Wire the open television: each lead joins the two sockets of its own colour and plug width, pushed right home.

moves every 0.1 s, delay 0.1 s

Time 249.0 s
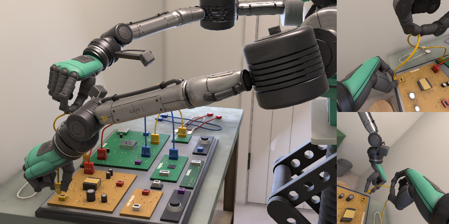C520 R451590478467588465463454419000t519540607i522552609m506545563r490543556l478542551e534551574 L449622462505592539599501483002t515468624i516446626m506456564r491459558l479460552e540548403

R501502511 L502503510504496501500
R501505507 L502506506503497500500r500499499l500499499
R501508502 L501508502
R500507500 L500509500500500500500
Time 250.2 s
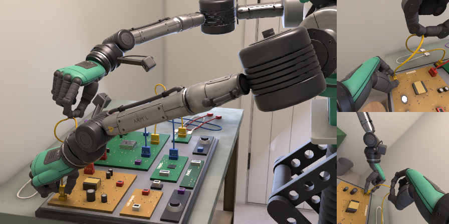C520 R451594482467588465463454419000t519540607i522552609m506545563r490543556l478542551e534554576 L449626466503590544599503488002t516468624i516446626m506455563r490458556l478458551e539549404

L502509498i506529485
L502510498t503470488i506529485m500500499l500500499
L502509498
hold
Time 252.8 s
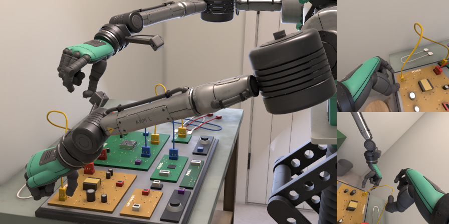C520 R455583487466588465463454419026t516518607i516575608m506544574r490541566l479539560e535547586 L449624460503590543599503488020t515478624i515428625m506457574r490459566l479461560e542549402

R500499500
hold
Rt500503500i500497500 L500499500t500504500i500497500
R501498502t500502499i500498499l500500499 L500493498499500500500t500508500i500493500
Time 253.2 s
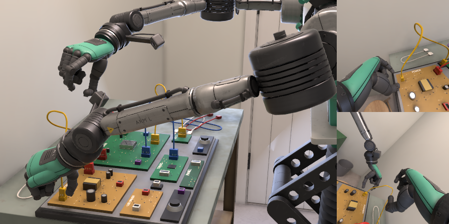C520 R455583487467588465463454419026t516519607i516575608m506544574r490541566l479539560e535547586 L449624460503590543599503488021t515478624i515428625m506457574r490459566l479461560e542549402

R501497505501500499500t501505499i501495498m500500498r500500498l500500498 L499485495498500500500i500493500
R502495509503499497500t500499500i500499500m500500501r500499500l500499500 L498473491497500501500
R503493512504499496500t500501500i500498500m500499500l500500499 L497463488495500500500
R504491516505499495500t500499500i500501501m500500501r500500501l500500501 L496452485494500500500
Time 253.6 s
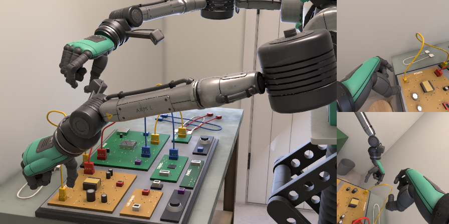C520 R456581491470590468462458418022t516521606i517571607m506544574r490540565l479539559e536545588 L448613456502592539599503488031t515485624i515421625m506457574r490459566l479461560e545548400

R505490518506500495500i500499500 L496446483493500500500
R505490519506500494500t500501500i500501500 L496443482492500500500
R505490518506499494500e503485505 L496443482492500500500
R504491517506499495500e502486503 L496449483493500500500
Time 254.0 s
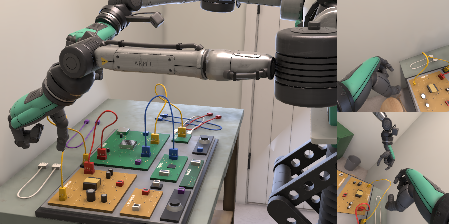C520 R459578499478595476459469414021t516522606i517572607m506544574r490540566l479539559e537540591 L446590448502596529599502488032t515486624i515421625m506457574r490459566l479461560e548546399

R503492514505499496500 L496457486495500501500
R503495510503500496500 L497470490496500500500
R502496506502500497500 L498480494497500500500
R501498503 L499490497
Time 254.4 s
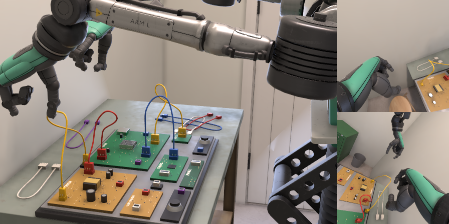C520 R460575503483597481458475412021t516522606i517572607m506544574r490540566l479539559e537537592 L444576443501597523599501488032t515486624i515421625m506457574r490459566l479461560e546543400

hold
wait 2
Lt500501500i500498500
Lt500506501i500492501
Lt500516501i500483501
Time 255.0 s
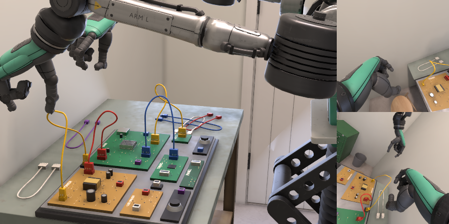C520 R460575504483597481458476412021t516522606i517572607m506544574r490540566l479539559e537537592 L444575443501597522599502488034t515487624i515418626m506457574r490459566l479461560e546543400

Lt500522500i500478499
Lt500520498i500482497
hold
hold
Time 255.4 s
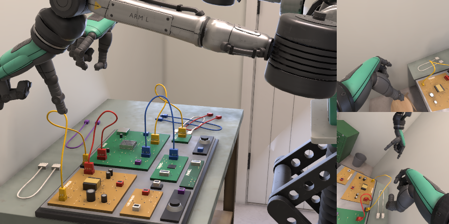C520 R460575504483597481458476412021t516522606i517572607m506544574r490540566l479539559e537537592 L444575443501597522599502488068t515510624i515397625m506457574r490459566l479461560e546543400

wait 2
Rt501499501i500501502 Lt500501500
Rt501494509i498508511
Rt502484516i498520517
Rt499473516i499527514
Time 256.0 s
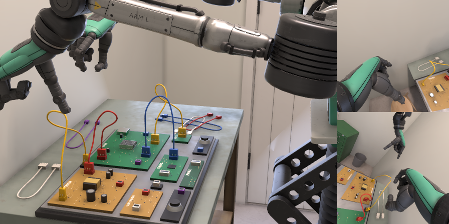C520 R460575504483597481458476412031t518516615i515581619m506544574r490540566l479539559e537537592 L444575443501597522599502488070t515512623i515398625m506457574r490459566l479461560e546543400

Rt497474509i500521506
Rt500482501i501510500
Rt499492499i501505499
Rt499496499i500503499
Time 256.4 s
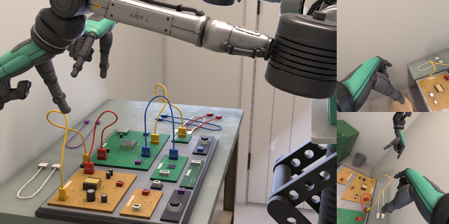C520 R460575504483597481458476412067t517490624i515601625m506544574r490540566l479539559e537537592 L444575443501597522599502488070t515512623i515398625m506457574r490459566l479461560e546543400

hold
Ri500503499
Ri500499500 Lt500498501i500501500
R501500501500502500500t500505501i500493501 L500502503500501500500t500492502i500506501
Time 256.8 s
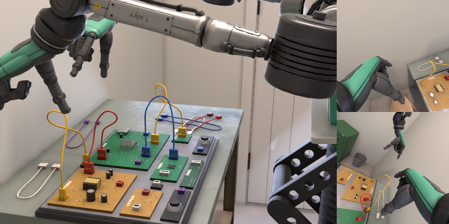C520 R460575504483597481458476412071t515488623i515605624m506544574r490540566l479539559e537537592 L444575443501597522599502488069t515512623i515399625m506457574r490459566l479461560e546543400

R504500502500504498500t500511501i500489501 L498507506500503500500t500487501i500511500
R507501505499509496500t500512501i500486501 L495516512500506500500t500488500
R511502507498514495500t500513500i500486500 L493524517500509500500t500491498
R515502509498519493500t500512500i500487500 L491533524500512500500t500491493i500505491
